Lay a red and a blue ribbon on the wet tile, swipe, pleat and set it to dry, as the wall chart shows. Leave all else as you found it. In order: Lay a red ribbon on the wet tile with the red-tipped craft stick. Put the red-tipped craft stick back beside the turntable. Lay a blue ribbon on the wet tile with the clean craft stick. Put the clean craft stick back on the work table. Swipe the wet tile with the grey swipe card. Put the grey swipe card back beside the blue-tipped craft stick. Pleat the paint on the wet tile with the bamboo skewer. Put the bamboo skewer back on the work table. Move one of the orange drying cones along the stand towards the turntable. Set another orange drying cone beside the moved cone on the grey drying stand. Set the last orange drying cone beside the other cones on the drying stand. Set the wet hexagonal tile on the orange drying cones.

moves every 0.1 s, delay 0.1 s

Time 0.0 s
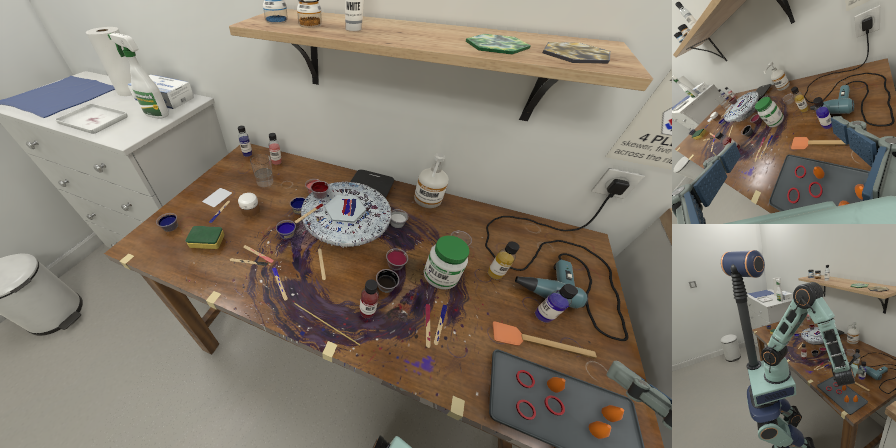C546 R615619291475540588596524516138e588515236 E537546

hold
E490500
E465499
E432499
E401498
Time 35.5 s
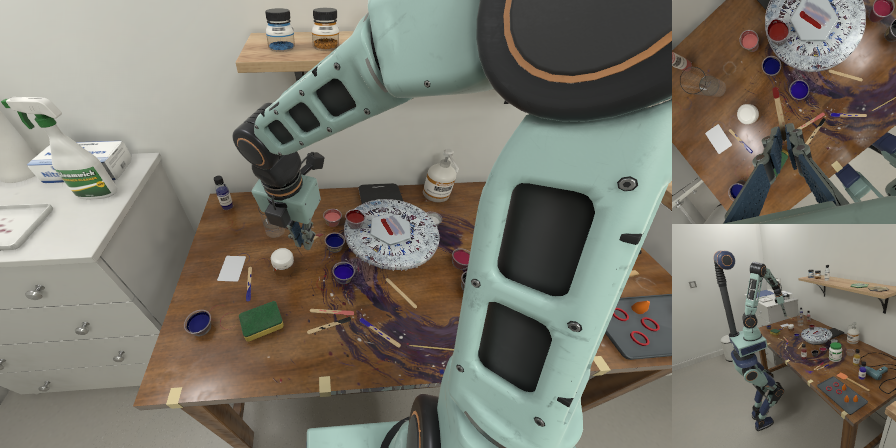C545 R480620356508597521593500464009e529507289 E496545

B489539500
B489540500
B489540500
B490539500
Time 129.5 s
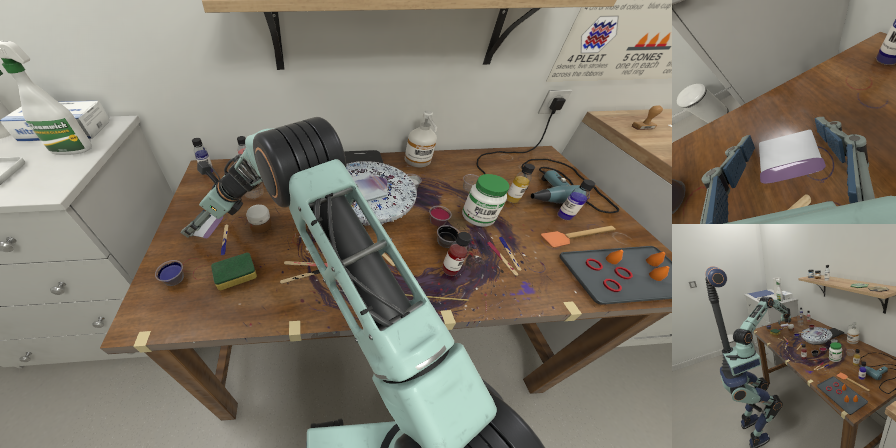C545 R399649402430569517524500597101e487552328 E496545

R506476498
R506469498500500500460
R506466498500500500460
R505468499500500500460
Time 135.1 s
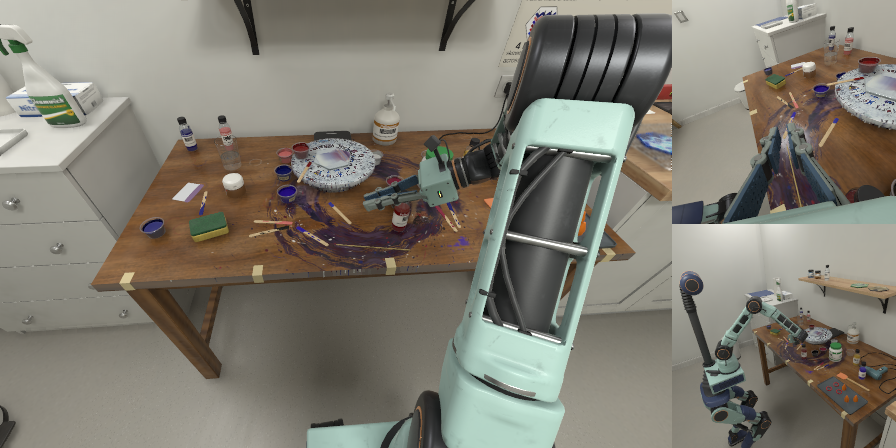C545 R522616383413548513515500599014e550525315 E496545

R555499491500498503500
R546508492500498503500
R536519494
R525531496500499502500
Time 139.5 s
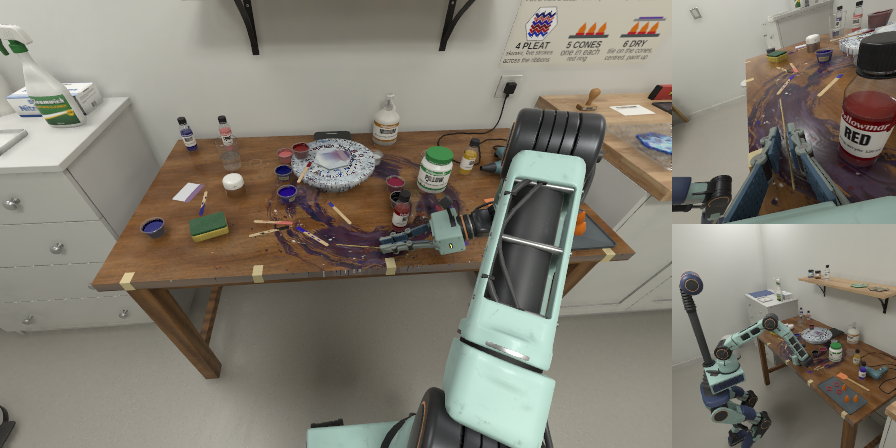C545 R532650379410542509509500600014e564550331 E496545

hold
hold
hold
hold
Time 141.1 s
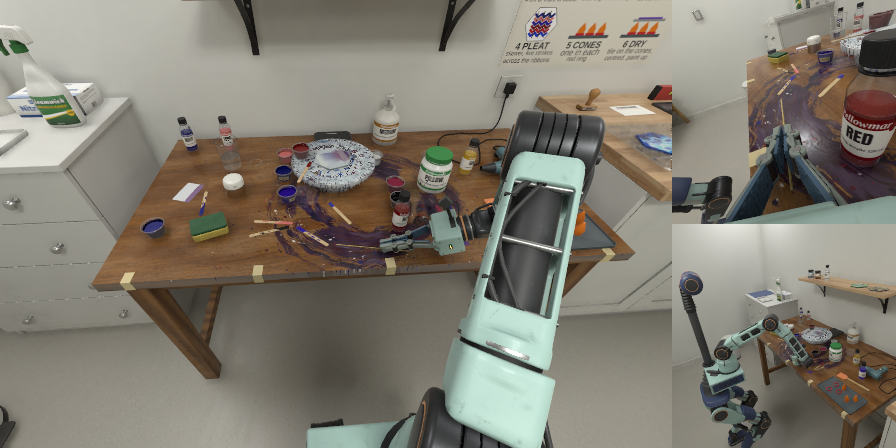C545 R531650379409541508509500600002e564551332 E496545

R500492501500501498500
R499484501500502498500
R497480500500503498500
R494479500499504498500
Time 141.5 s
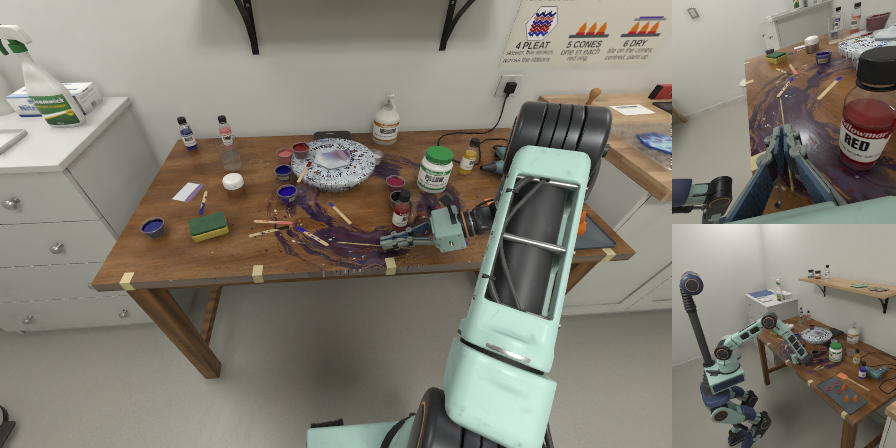C545 R531647379410543510511500599002e563547329 E496545

R492478500499506497500
R489478501499509495500
R487479502499512493500
R486480504498513493500
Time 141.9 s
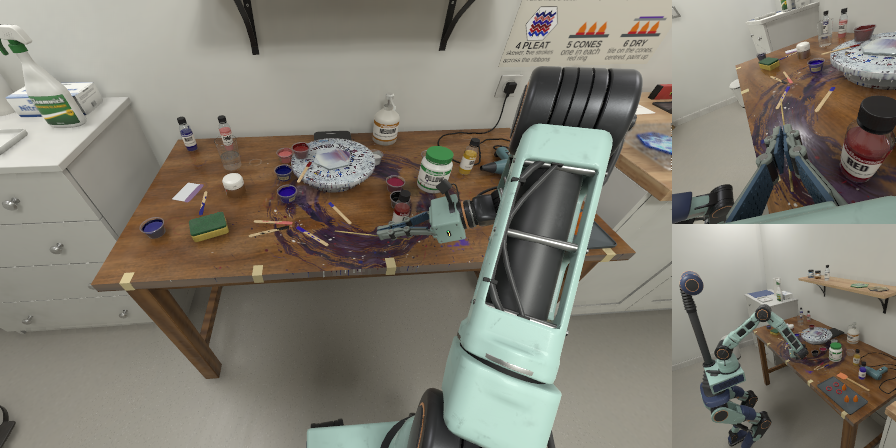C545 R528637379414548518521500598002e557534322 E496545

R486481506498513493500
R486481508497512493500
R486481510497512493500
R486481513497513493500
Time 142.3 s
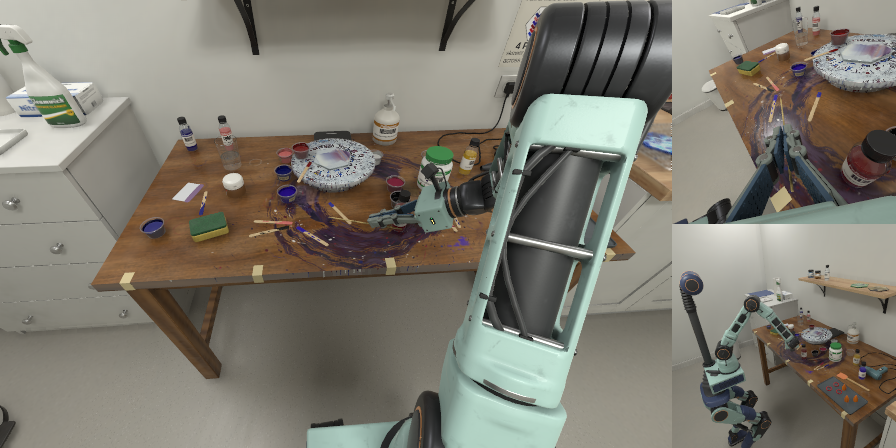C545 R521629382425558532540500592002e546520311 E496545

R485481516497513493500
R486482519497512494500
R486482522497512495500
R487483523497511495500
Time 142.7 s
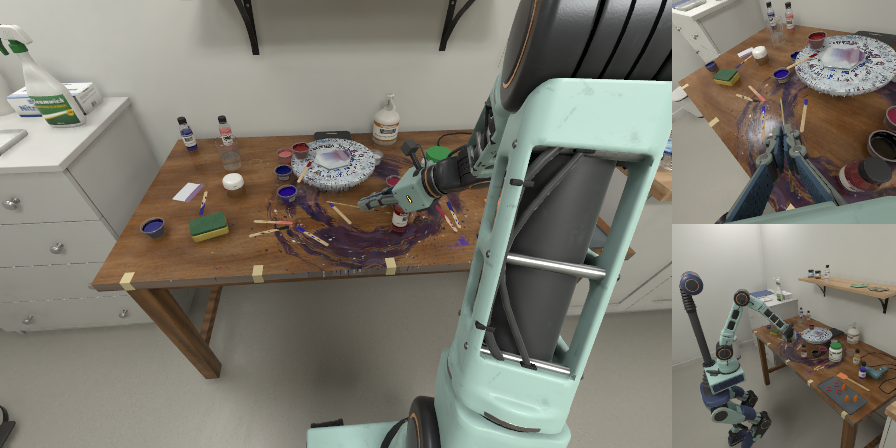C545 R515621389439567542556500583002e537512300 E496545

R487484523497511495500
R488485524496510496500
R489486525496510496500
R489487526497510496500
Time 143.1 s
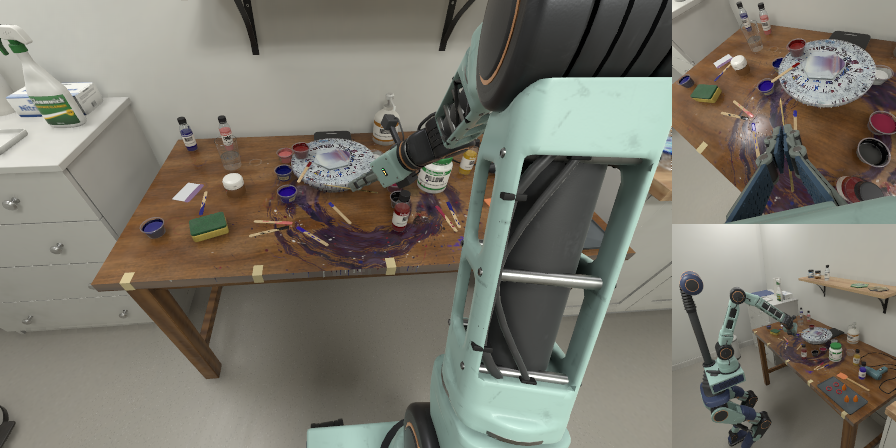C545 R510614399451574547569500573002e530510297 E496545

R489487527497509497500
R489488527497508497500
R490489527497508497500
R490488527497509497500
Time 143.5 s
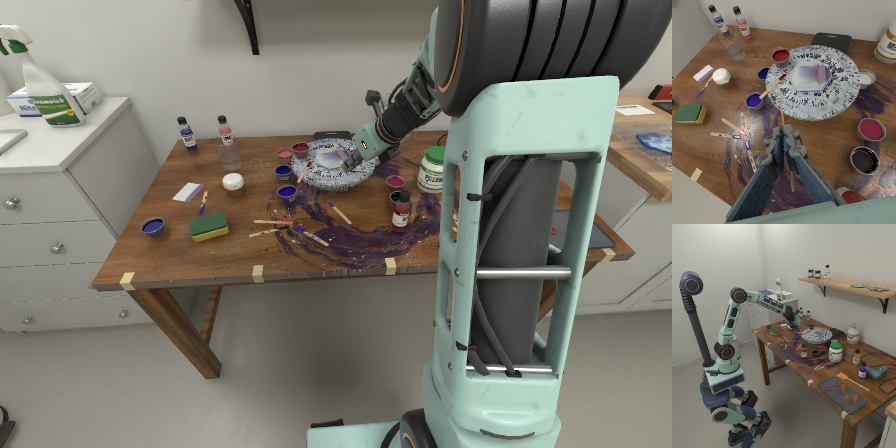C545 R505608411462579548578499563002e524512300 E496545

R490489527497508497500
R490489527497508498500
R490489527497508498500
R490489527498507498500
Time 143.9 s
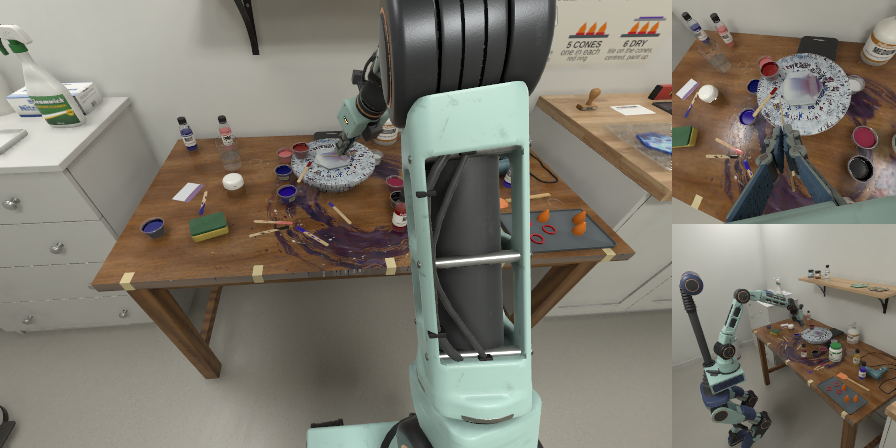C545 R501603422471583548585499553002e516517306 E496545

R491491527498507498500
R492496524498506498500
R493502520498505499500
R495509515499504499500
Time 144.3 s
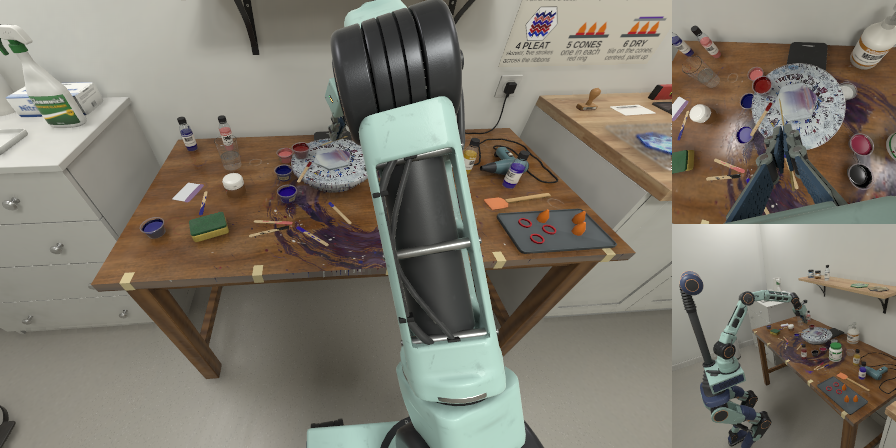C545 R497600434479586546590498544002e509525315 E496545

R497514510499503500500
R499517505
R501518502
R501514500
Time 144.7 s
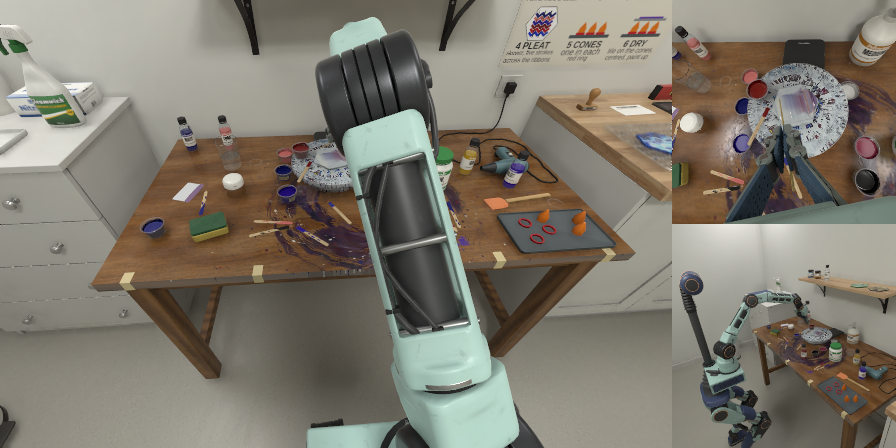C545 R495605439481587545592499540002e507530320 E496545

R500509500
hold
hold
hold
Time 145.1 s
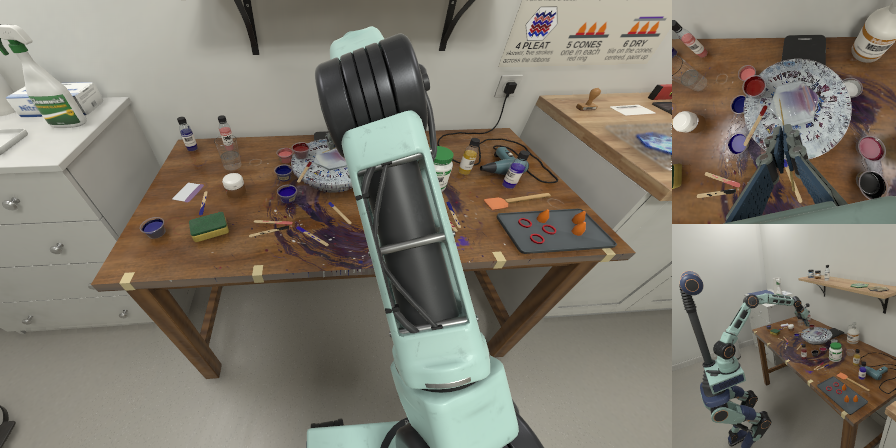C545 R495610439481587546592499540002e507531321 E496545

hold
R495503504
R490505508500500501500
R491508507
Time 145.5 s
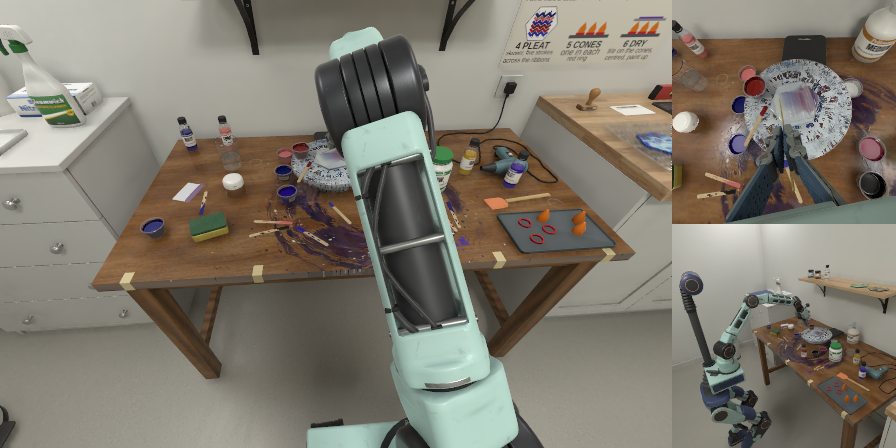C545 R494610440481587546592499540002e506532322 E496545

R495508503
R498508500
R500507498
R502506497
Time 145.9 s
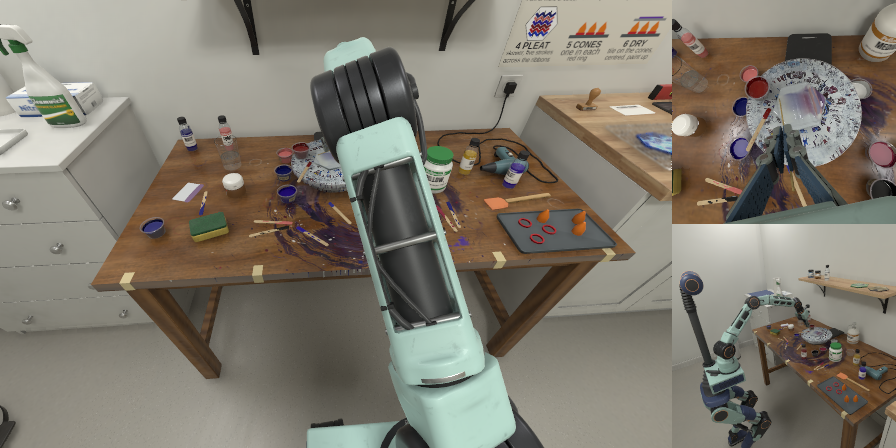C545 R492614441481587546592500540002e505534324 E496545

R502505497
R503505497
R504506498
R509504501
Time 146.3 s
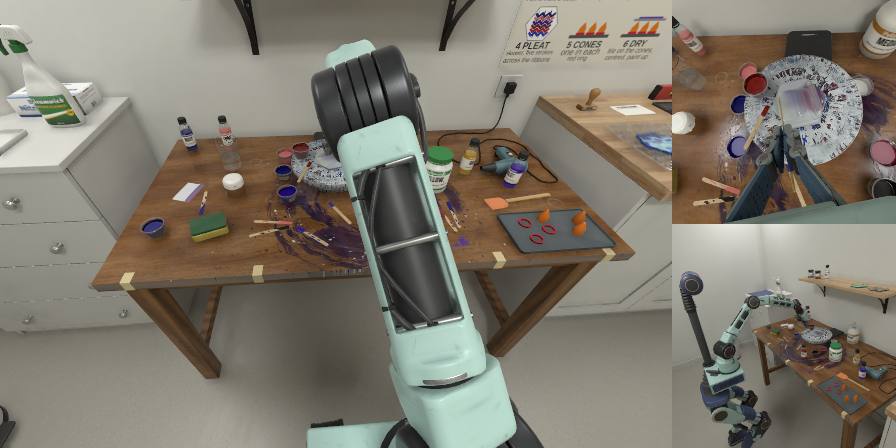C545 R493616440480587546592500540002e506533323 E496545

R515502504
R519501507
R520500508
R520500508
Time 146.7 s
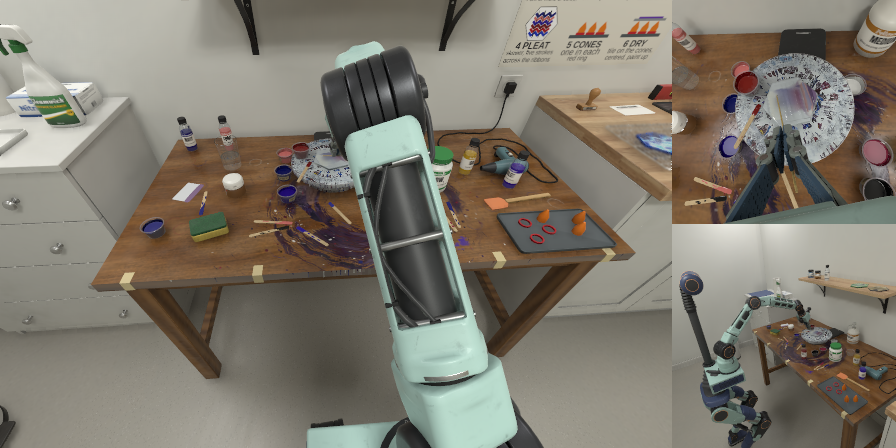C545 R498617442480587546592500540002e508534325 E496545

R520500507
R519501507
R519499507
R516497506
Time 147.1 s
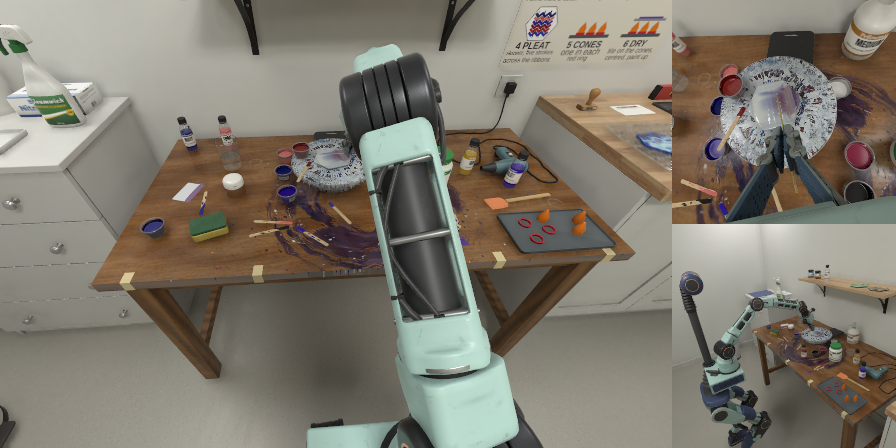C545 R507617445480587546592500540002e513537328 E496545

R511495504
R508495498
R506497493
R502501493
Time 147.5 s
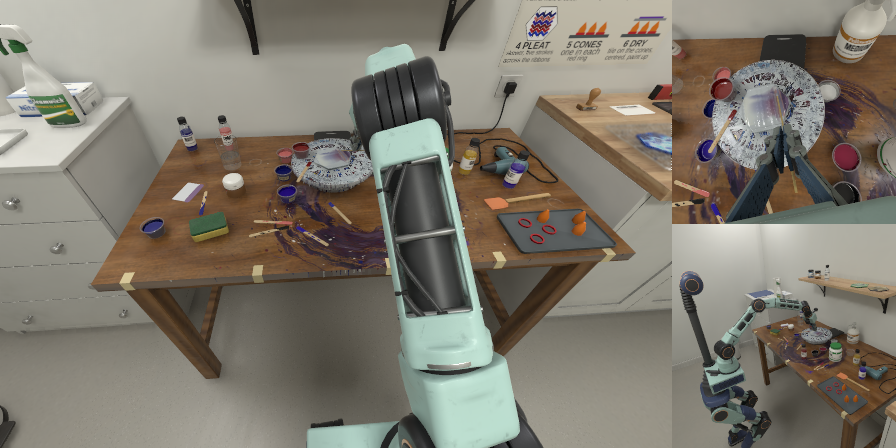C545 R513616446480587546592500540002e516537329 E496545

R497505495
R491506495
R486503494
R483501493
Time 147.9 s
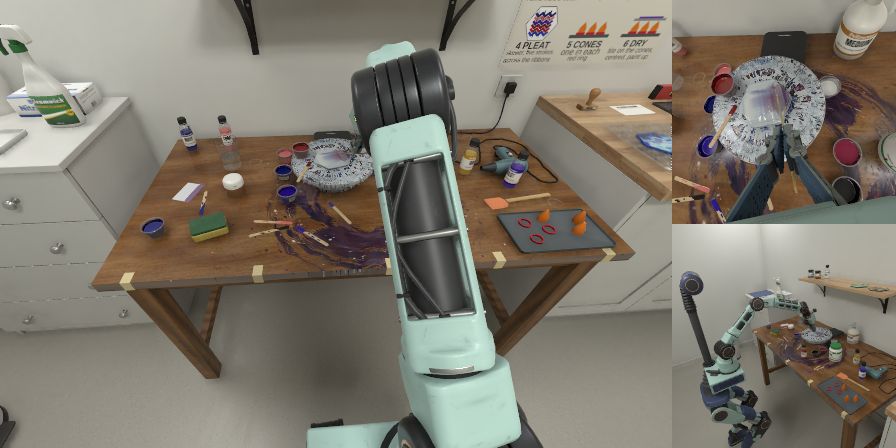C545 R512617443480587546592500540002e515535327 E496545

R481500493
R481500493
R480500493
R480500492
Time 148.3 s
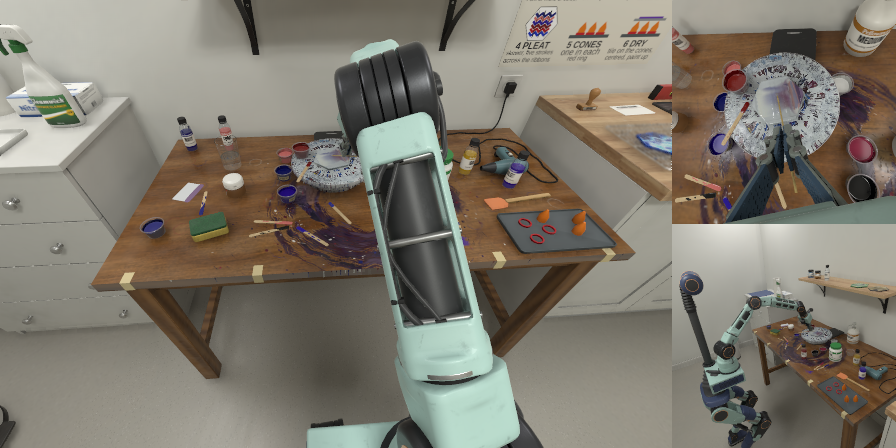C545 R504617440480587546592500540002e510533324 E496545

R480500492
R483498494
R487496495
R494495493
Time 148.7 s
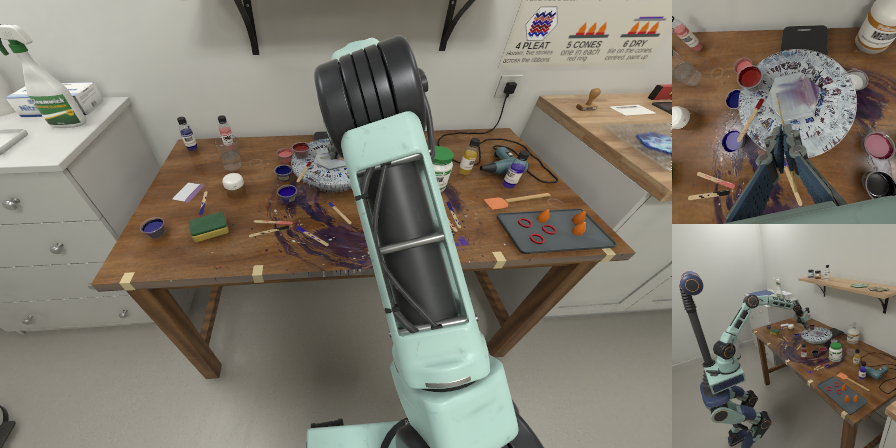C545 R495617437481587546592499540002e506531321 E496545

R498495492
R500496495
hold
hold
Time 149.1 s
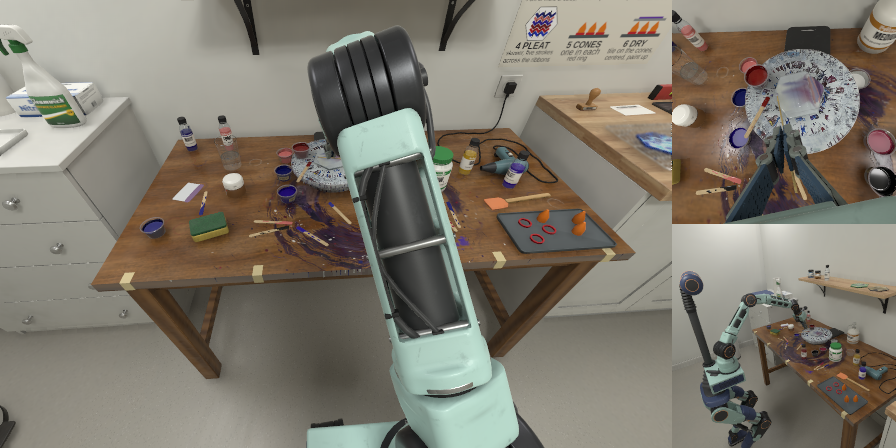C545 R494615435481587546592499540002e505529318 E496545

hold
hold
R501500500
hold
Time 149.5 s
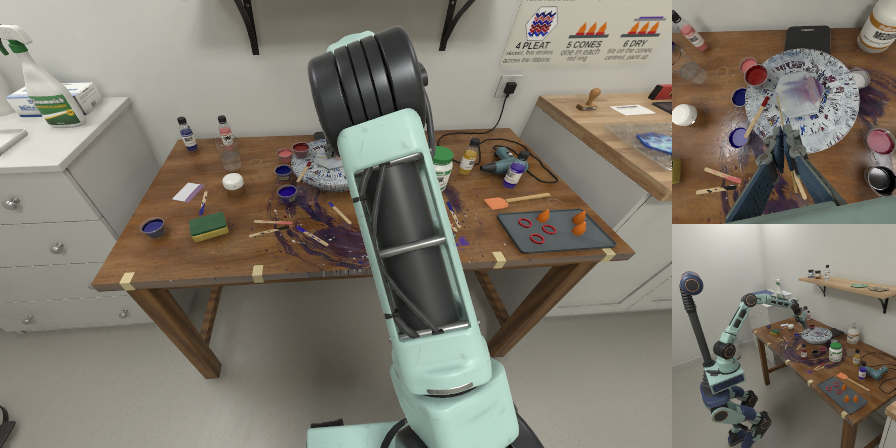C545 R494615434481587546592500540002e505529318 E496545

hold
hold
R502503498
R504506497
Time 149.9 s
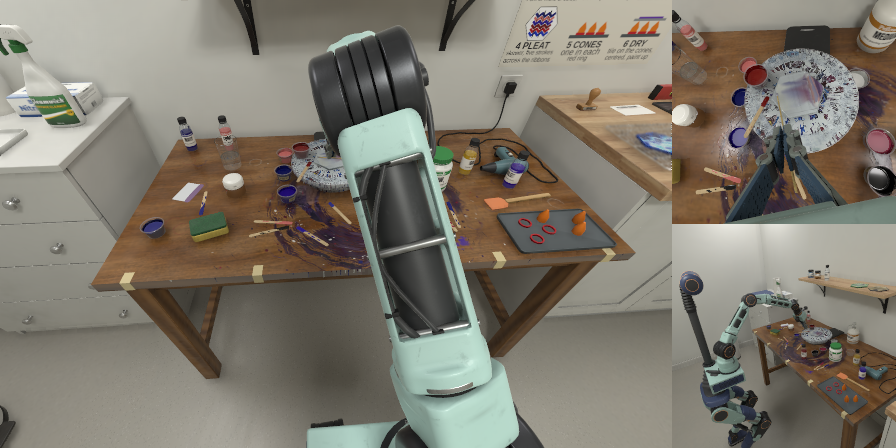C545 R494615434481587546592500540002e505529318 E496545

R508506499
R511504504
R516503506
R519501507
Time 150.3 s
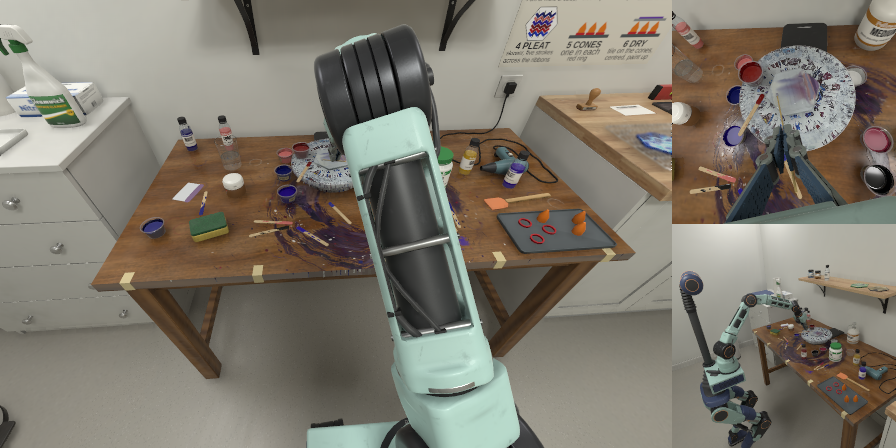C545 R497617434481587546592500540002e507529319 E496545

R520499507
R520500508
R520500508
R520500507e514503507
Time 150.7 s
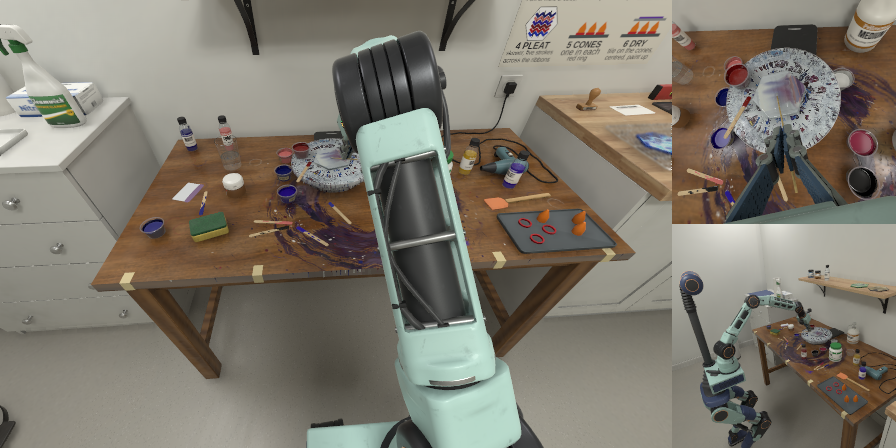C545 R506617438480587546592500540002e511531322 E496545

R518499507
R516497506
R510495502
R506493498
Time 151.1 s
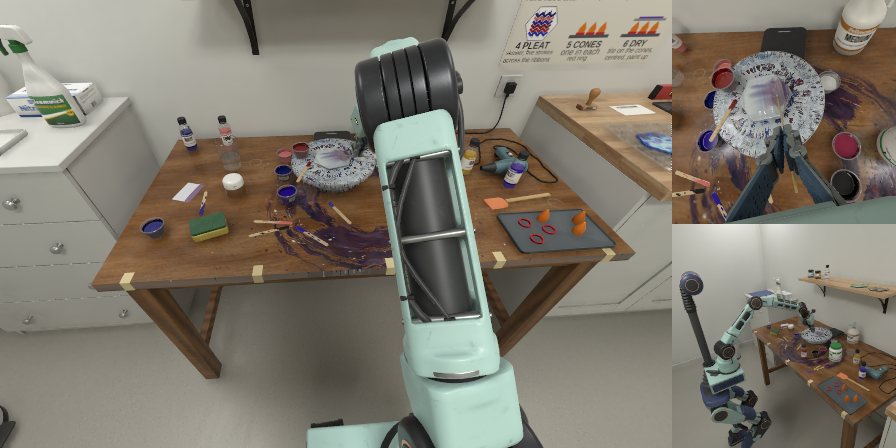C545 R514617441480587546592500540002e516533325 E496545

R503497494
R501502492
R497505494
R493506496
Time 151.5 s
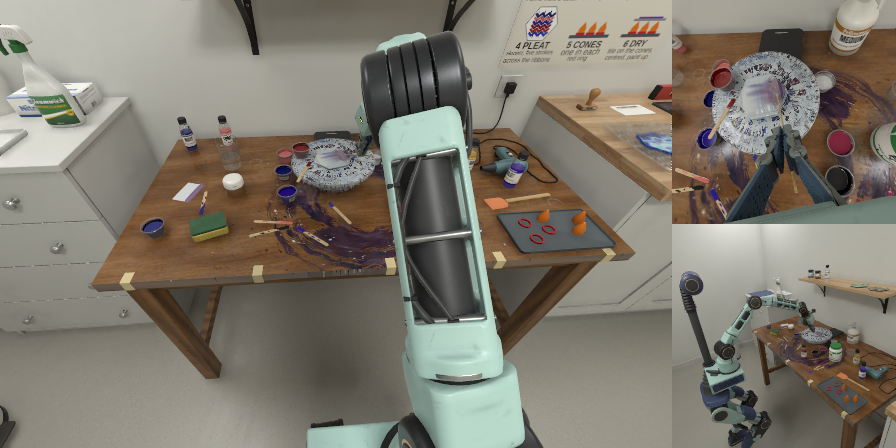C545 R516616439480587546592500540002e517530323 E496545

R487504495
R483502493
R481500493
R480500492
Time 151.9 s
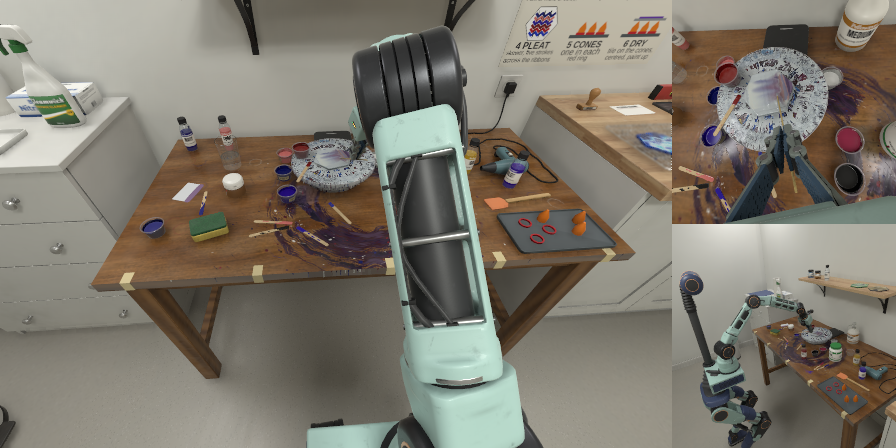C545 R510617436480587546592500540002e514529321 E496545

R480500492
R481500493
R481500493
R481499493
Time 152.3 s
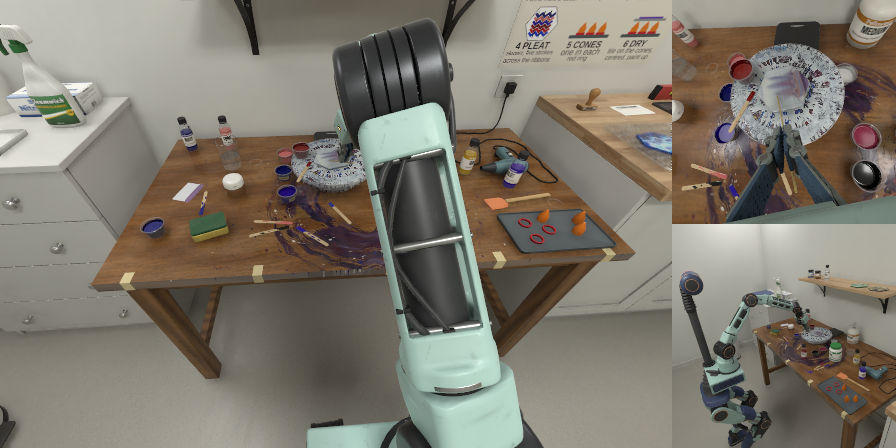C545 R502617433481587546592499540002e510527318 E496545

R487495495
R493493496
R499495493
R503499491
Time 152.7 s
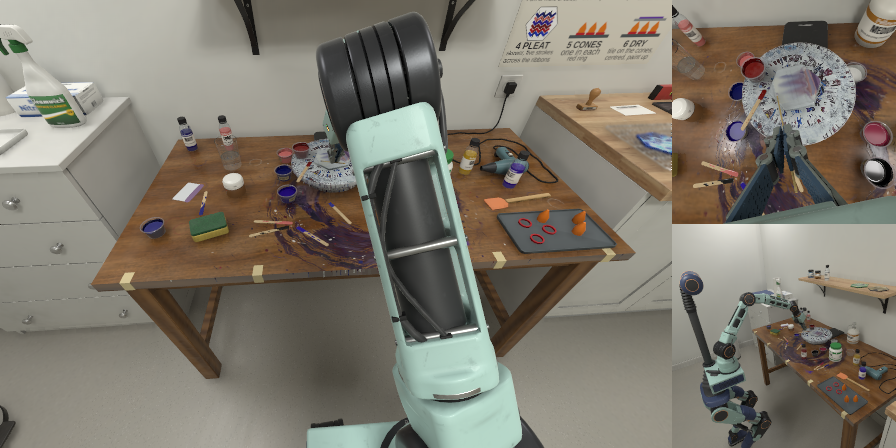C545 R496616430481587546592499540002e507526316 E496545

R504503494
R505507499
R510506504
R515503506
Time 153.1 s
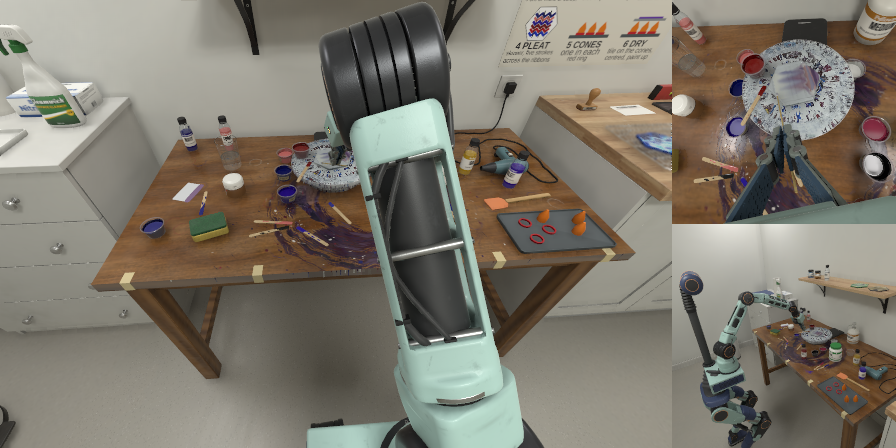C545 R497617428481587546592499540002e508524314 E496545

R518501507
R519501507
R520500507
R520500507
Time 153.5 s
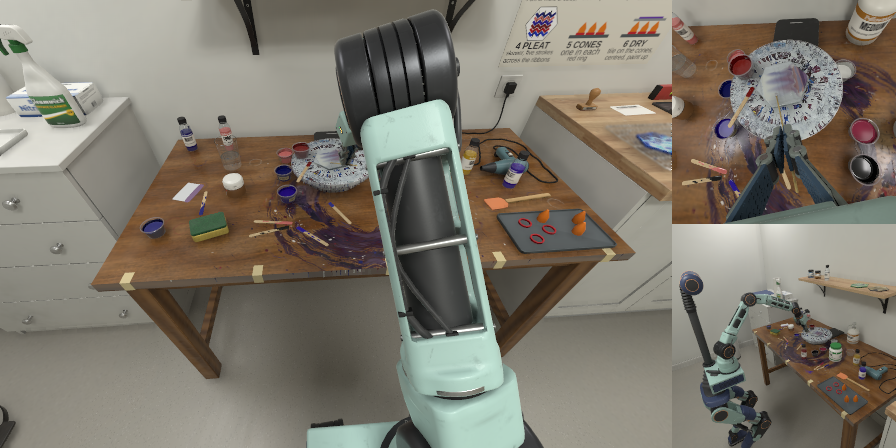C545 R505618431480587545592500540002e511526317 E496545

R521500508
R519500508
R516497506
R512493504
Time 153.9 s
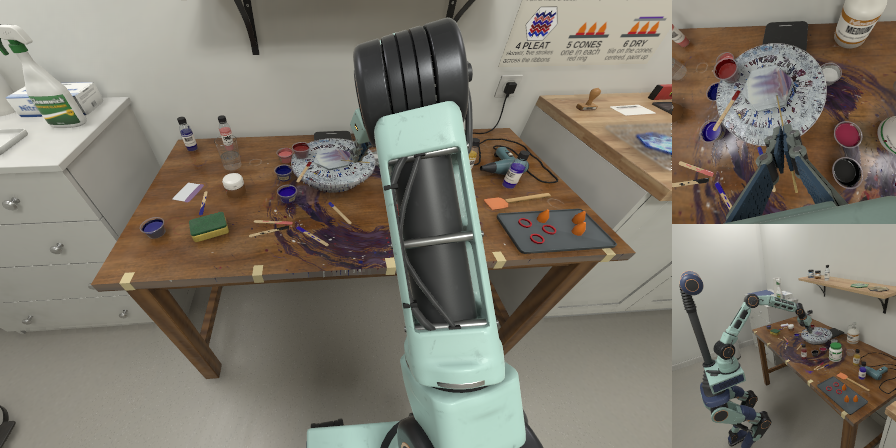C545 R514618434480587545592500540002e515528320 E496545

R507487502
R503483502
R501481501
R500484500
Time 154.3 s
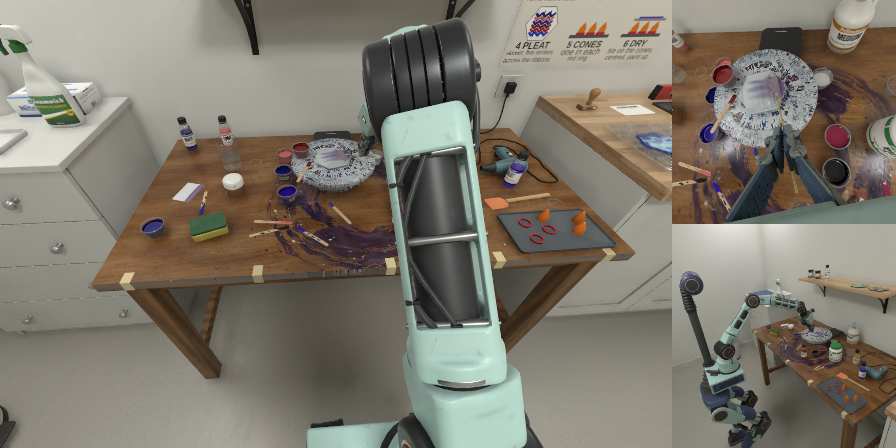C545 R517612436480587546592500540002e517528320 E496545

R500491500
hold
hold
hold
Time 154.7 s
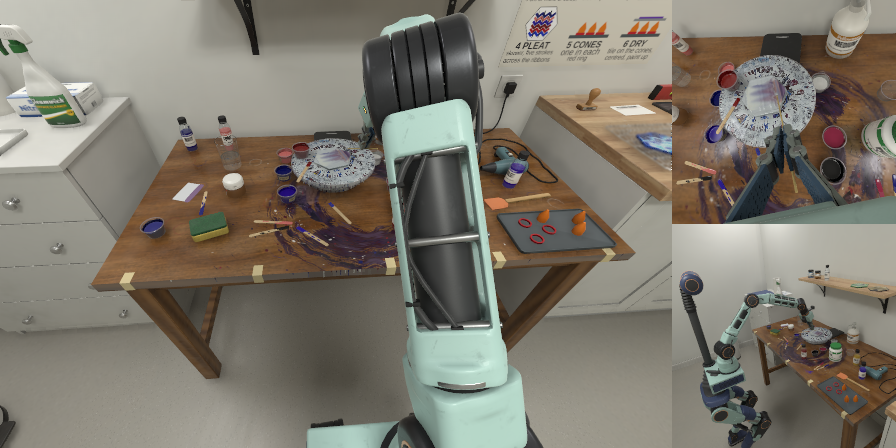C545 R517608436480587546592500540002e517527319 E496545

R500496500
R500491499
R500485498
R500481496500499501500
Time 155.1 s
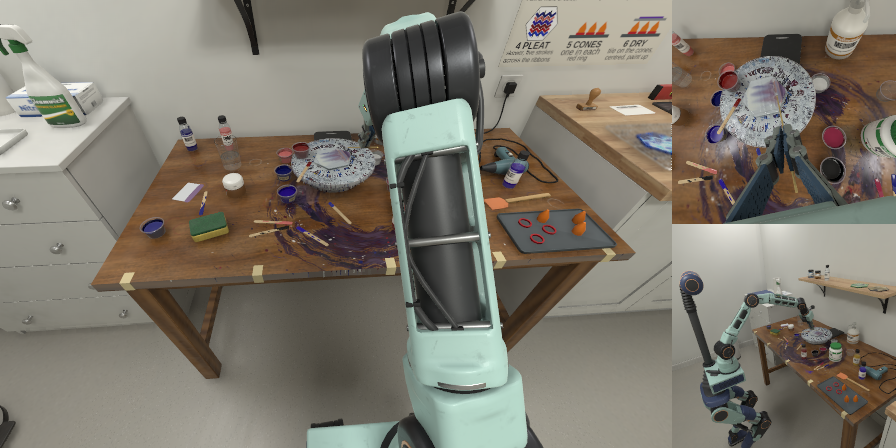C545 R517606435480587546592500540002e517526319 E496545

R501482491501497501500
R503487484502496501500
R504496476502494502500
R505505470502492502500
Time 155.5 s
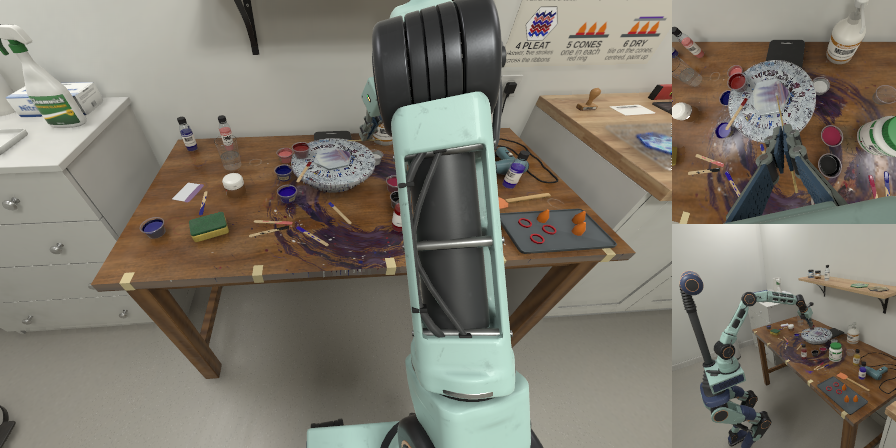C545 R518599431478586546590500543002e518522314 E496545

R506511467503491502500
R506514464503490502500
R506515463503489502500
R506517464503489503500
